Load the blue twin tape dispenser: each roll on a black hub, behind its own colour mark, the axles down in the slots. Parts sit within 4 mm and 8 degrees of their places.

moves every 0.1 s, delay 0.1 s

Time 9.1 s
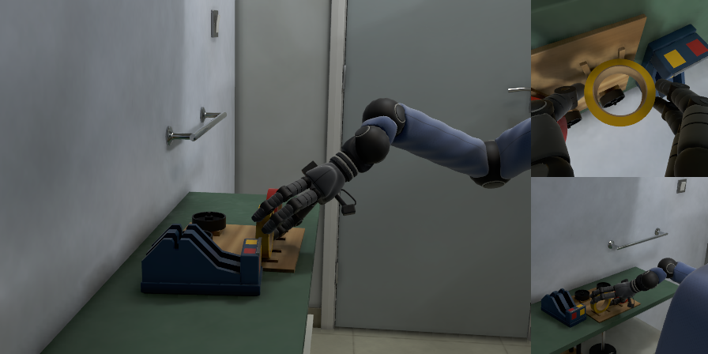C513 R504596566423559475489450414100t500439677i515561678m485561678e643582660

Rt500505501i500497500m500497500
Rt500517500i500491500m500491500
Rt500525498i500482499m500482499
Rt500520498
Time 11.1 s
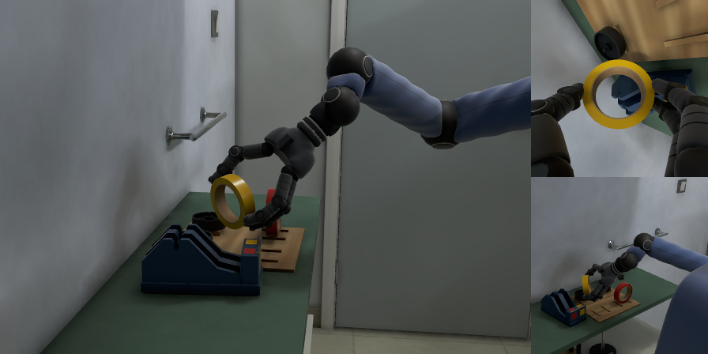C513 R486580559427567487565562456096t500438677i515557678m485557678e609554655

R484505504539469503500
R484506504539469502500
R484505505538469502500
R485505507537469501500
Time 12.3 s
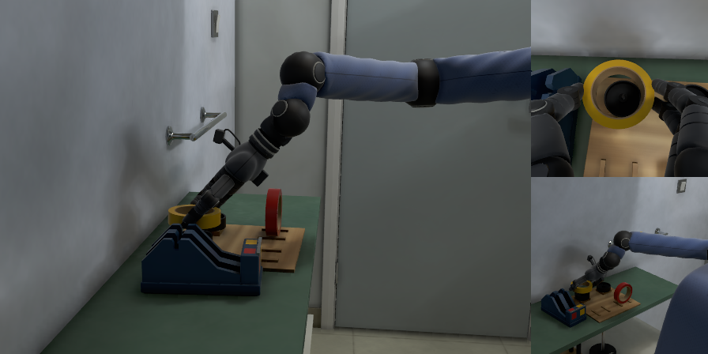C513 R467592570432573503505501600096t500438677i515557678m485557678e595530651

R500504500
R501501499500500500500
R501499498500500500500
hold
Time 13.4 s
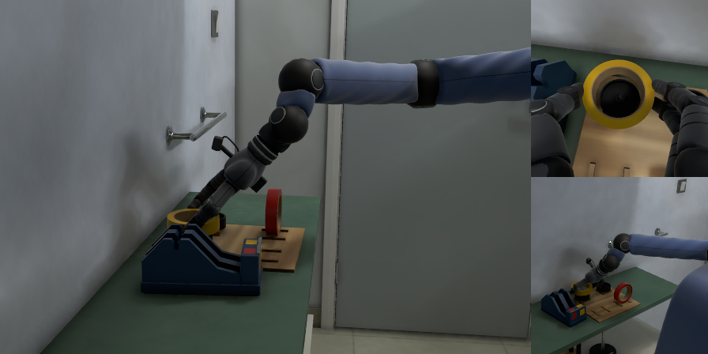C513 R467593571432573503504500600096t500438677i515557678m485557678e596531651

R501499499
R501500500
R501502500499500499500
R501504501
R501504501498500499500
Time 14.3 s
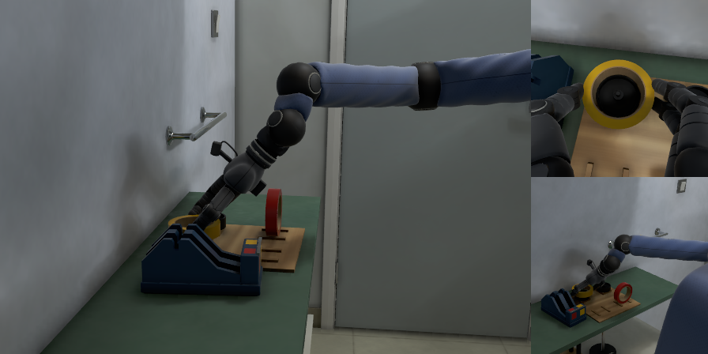C513 R468597572434575501505503600096t500438677i515557678m485557678e597533652

R500504499
R500504499
R501504499
R501504499
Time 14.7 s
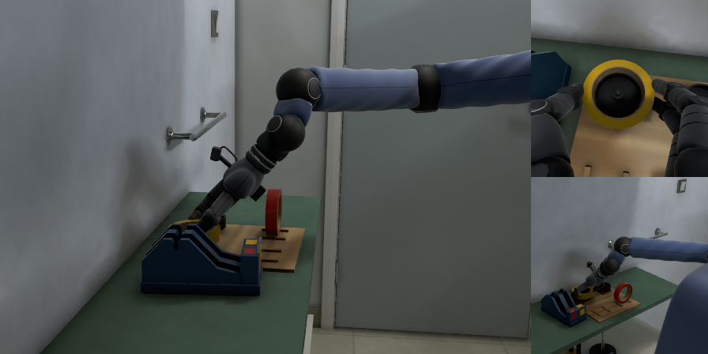C513 R467600572434575501505503600096t500438677i515557678m485557678e597534652

R501504498
R501504498
R501504499
R501504499
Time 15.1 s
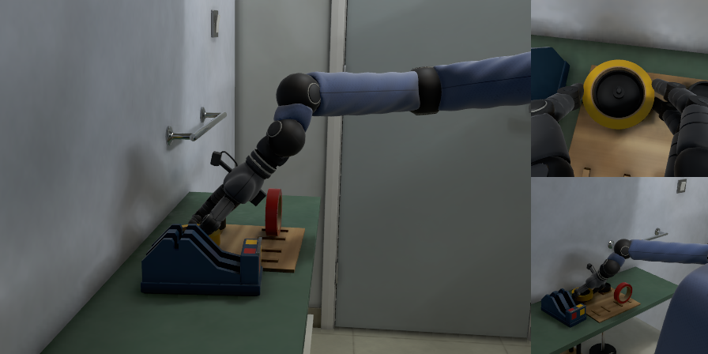C513 R467602572434575501505503600096t500438677i515557678m485557678e597535652

R501503499
hold
hold
Ri500484499m500484499
Rt500510500i500492500m500492500
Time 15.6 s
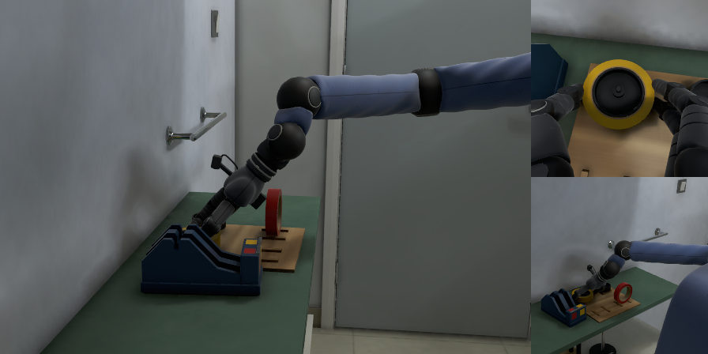C513 R468603572434575501505503600099t500436677i515558678m485558678e598536652

Rt500499500i500500501m500501500
Rt500498500i500502500m500502500
Rt500497500i500503500m500503500
Rt500497500i500504500m500504500
Rt500495500i500507500m500507500
Rt500498500m500505500
hold
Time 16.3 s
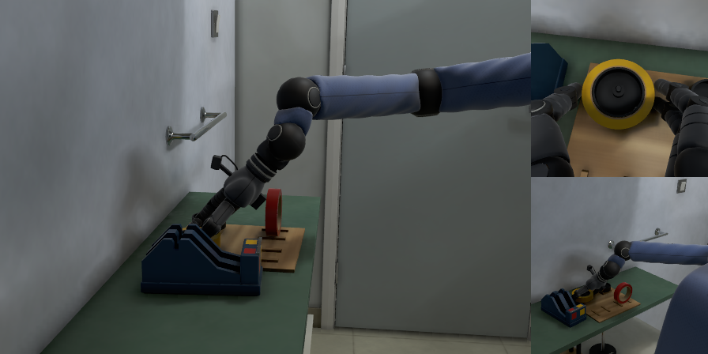C513 R468603572434575501505503600110t500432677i515564678m485564678e598536652

Rt500501500m500501500
hold
R500497498498500501500
R501495498495500503500t500501500i500499500
R502493500492500503500
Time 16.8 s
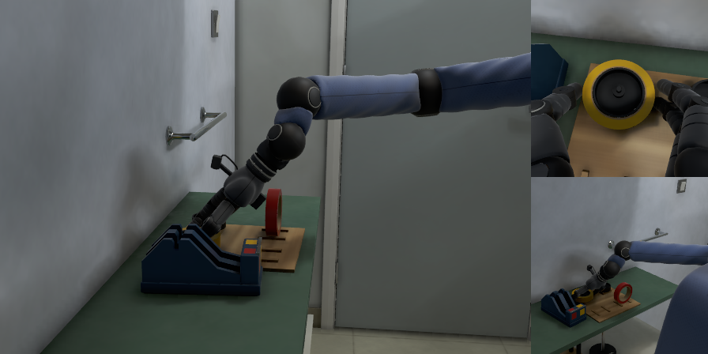C513 R467603571433574499505505600110t500433677i515566678m485565678e599537653

R501492502491500502500m500499500
R501493503492500501500t500502500
R501494502494500501500t500506500i500496500m500495500
R501496502t500505500i500495500m500495500
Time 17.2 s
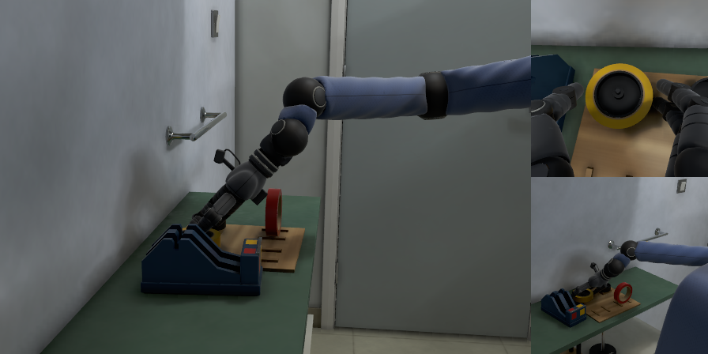C513 R468600572432572491505517598108t500434677i515565678m485565678e605539657

R501498503498500500500m500495500
R501499503t500502500i500495500m500496500
R501498502499500500500i500495500m500496500
R500498502t500502500i500495500m500495500
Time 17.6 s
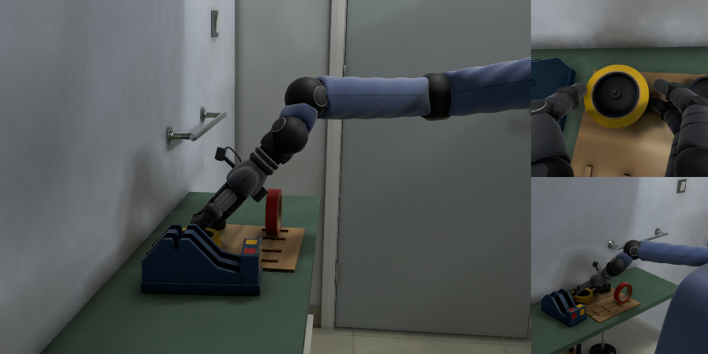C513 R468600574431572489505520598098t500439677i515559678m485559678e606539658

R500498502499500500500t500503500i500495500
R501499502t500504500i500495500m500495500
R501499502498500501500t500504500i500496500m500496500
R501498502t500503500i500495500m500495500
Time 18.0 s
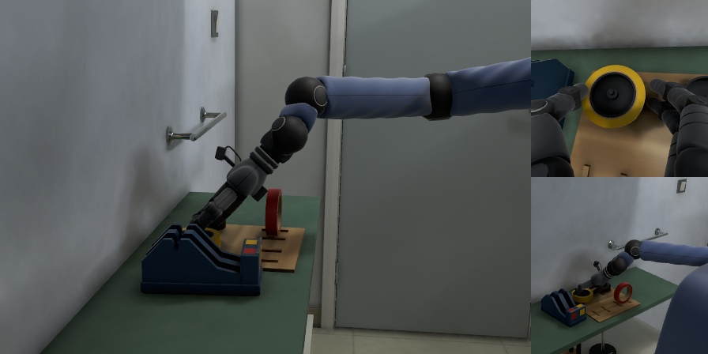C513 R468600575431571487505522598088t500443677i515553678m485553678e608539659

R501498503499500500500t500504500i500496500m500496500
R501499502499500500500t500505500i500495500m500495500
R500500502t500505500i500496500m500495500
R501500502t500505500i500495500m500495500
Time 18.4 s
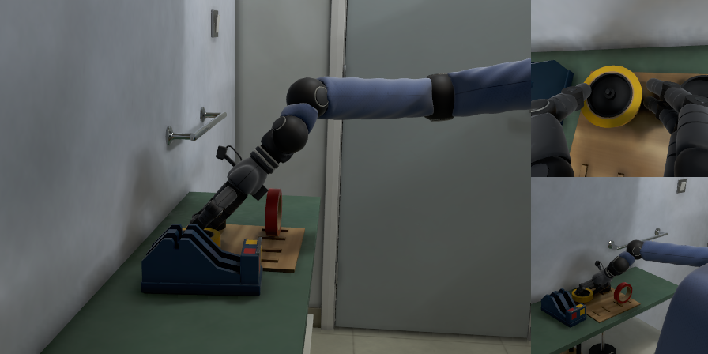C513 R468600577431571486505523597078t500448677i515548678m485548678e609540660

R501500501t500505500i500496500m500496500
R501501500502500500500t500505500i500496500m500496500
R500502499504500500500t500506500i500497500
R500502498505500500500t500512500i500489500m500489500
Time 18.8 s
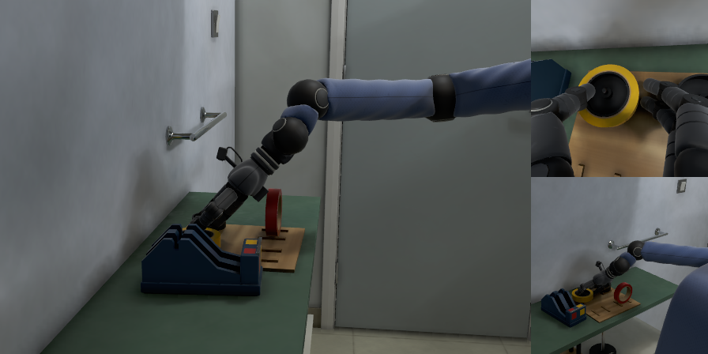C513 R468601577431571488505522598069t500453677i515544678m485544678e609540660

R501502498506500499500t500501500i500498500m500499500
R501501499t500505499i500495499m500495499
R501500499502500500500t500508498i500494498m500493498
Rt500513497i500490498m500489498
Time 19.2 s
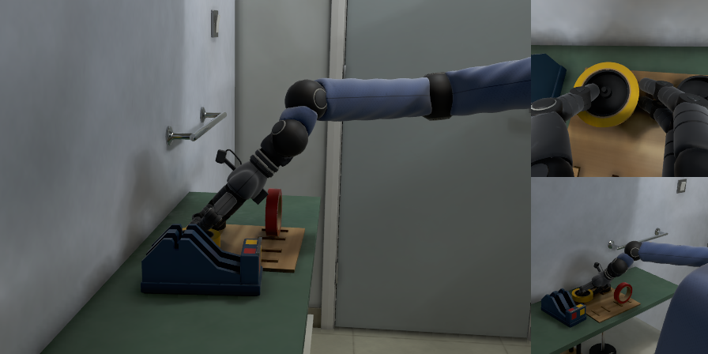C513 R468602577432572492505516599059t500458676i515538678m485539678e607539659

Rt500512498
Rt500512498m500490499
Ri500493499
hold
hold
hold
hold
hold
hold
hold
hold
hold
hold
hold
hold
Rm500490498
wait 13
R500496498
R500492498499501500500
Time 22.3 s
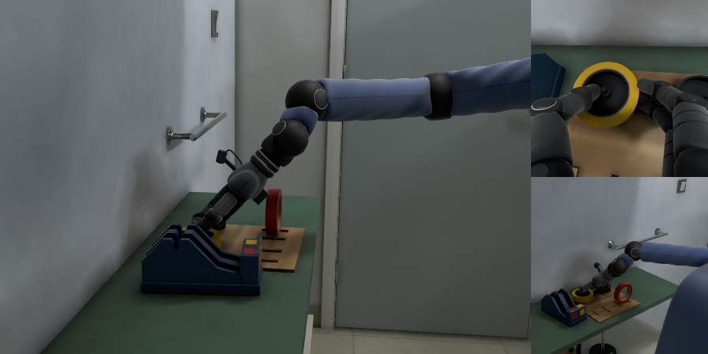C513 R468602577431572492505515599054t500460676i515536677m485538678e607539659

R502486497495505500500
R506482497490510499500
R510481495481517498500
R513482494474524497500e509507505
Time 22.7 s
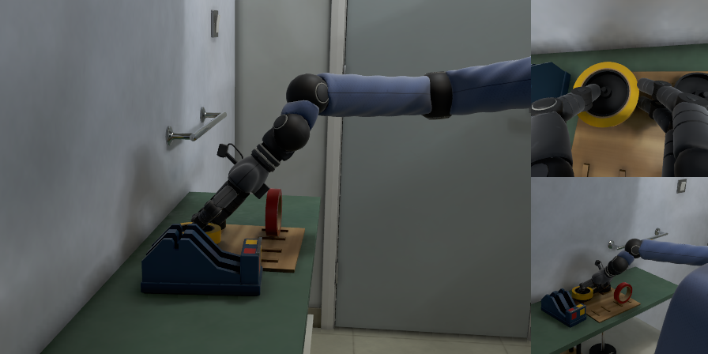C513 R470595576431572490519531593054t500460676i515536677m485538678e608539659

R515484493469529497500
R517485492466532497500
R517487492465532496500
R517488492465531496500
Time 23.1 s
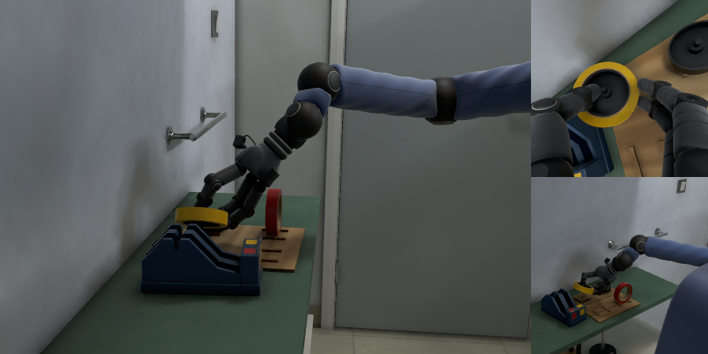C513 R476590574430570488552562558054t500460676i515536677m485538678e612545661

R516490492465531496500
R516493493466531495500
R516496493466530495500
R516497492465530494500
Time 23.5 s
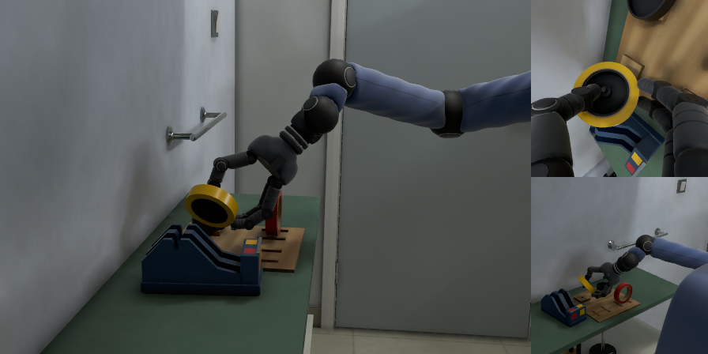C513 R483587571429568485570571493054t500460676i515536677m485538678e617553661

R517498492465529494500
R517498492465529494500
R516499493465529494500e516518501
R516498492465529493500
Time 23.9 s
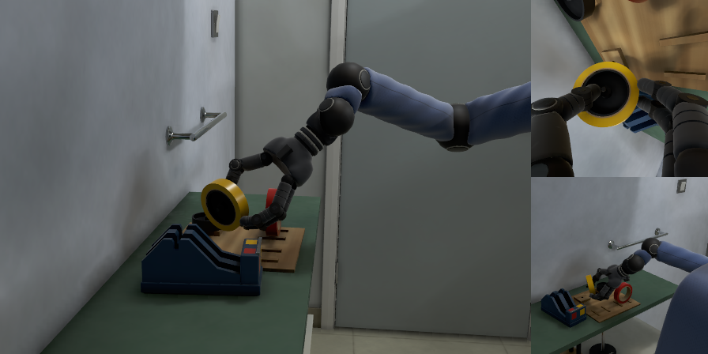C513 R490587568427566481559545432054t500460676i515536677m485538678e623561661

R516498492465529493500
R517498492464528492500
R517498492463528491500
R517498492463529491500
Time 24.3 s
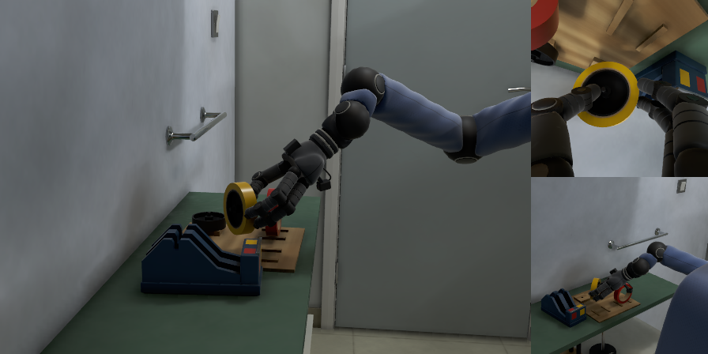C513 R498586565426564477519487403054t500460676i515536677m485538678e629569661

R516499492464527492500
R515501493467525493500
R512504495474520494500
R508506496482514495500
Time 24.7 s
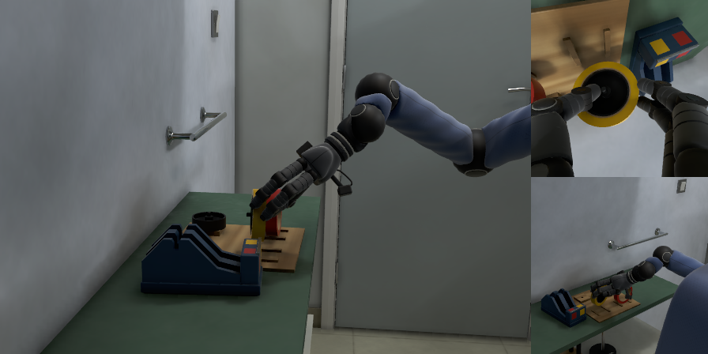C513 R503587563425561475484446417054t500460676i515536677m485538678e635577659

R505506497490508497500
R503504498
R501502498
R501500499500500501500
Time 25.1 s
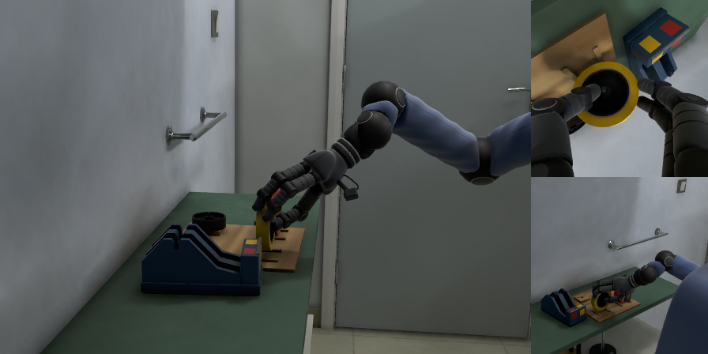C513 R505590562424561475474437427054t500460676i515536677m485538678e637579659

R501499499
R501498499500500500500
hold
hold
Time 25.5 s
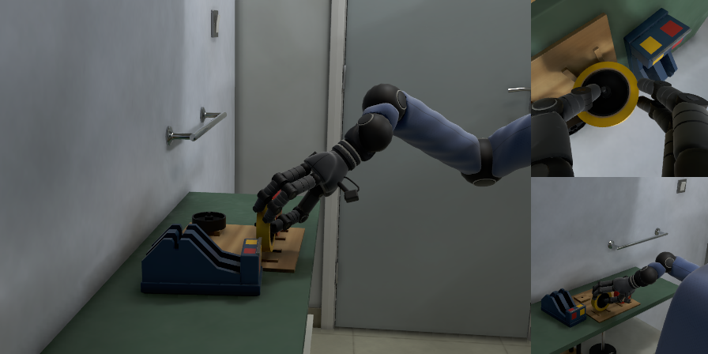C513 R505590562424560475474437427054t500460676i515536677m485538678e637580659

hold
hold
hold
R501498498
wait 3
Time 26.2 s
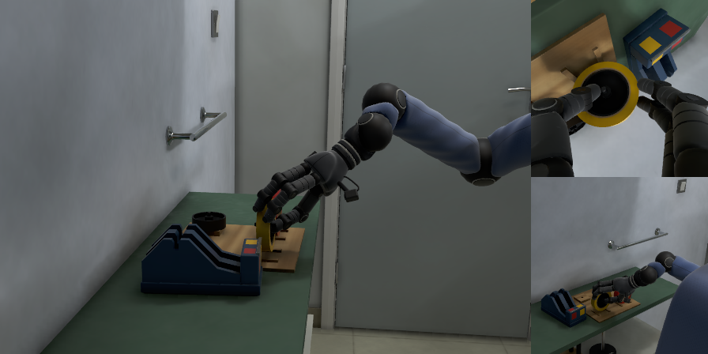C513 R505590562424560475474437427054t500460676i515536677m485538678e637580659

hold
R501500499500500501500
R501503499501500502500
R501505500501501503500
R501506500
R502505499500500502500
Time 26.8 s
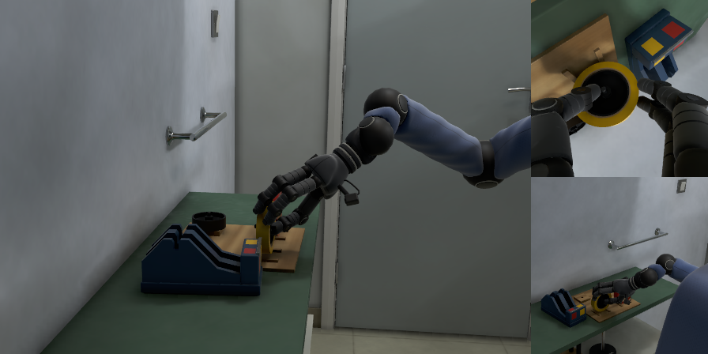C513 R505592562423558476475436427054t500460676i515536677m485538678e640582658

R501502499t500509499i500495500m500492499
Rt500503500i500498500m500497500
R500499498t500499500i500501500m500501500
Rt500498500i500502500m500502500
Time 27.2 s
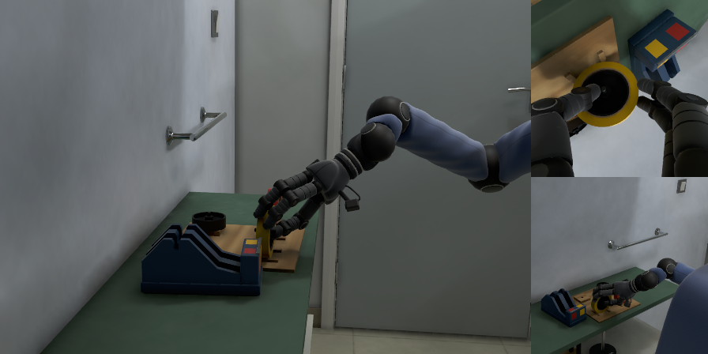C513 R505593562422557475476436427055t500459677i515536678m485538678e642584658

R500498498t500497500i500504500m500504500
hold
hold
R501499499i500502500
